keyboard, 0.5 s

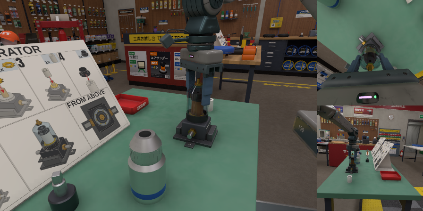R 98 166 459, 0 100 0, -42 0 91, 57. Camera 1085, -1 38 93, 100 3 0

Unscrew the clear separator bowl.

> r3 x11
